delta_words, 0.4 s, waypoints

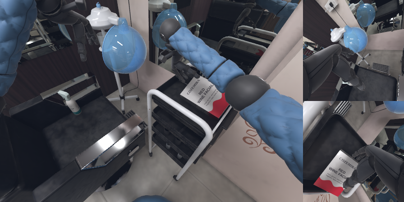R 171 359 456, 74 59 -33, -24 69 69, 89, tips 17 -6 124, 28 99 125, 6 99 125, -17 100 121. L -225 220 442, 0 100 0, 2 0 -100, 96, tips 17 13 122, 29 -106 123, 6 -107 125, -18 -107 121. Camera 745, 0 75 66, 100 0 0

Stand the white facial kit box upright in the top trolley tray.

R right 30 down 76 away 17 tipaway 0 close 1t500499500i500499500m500500500r500500500 L right 0
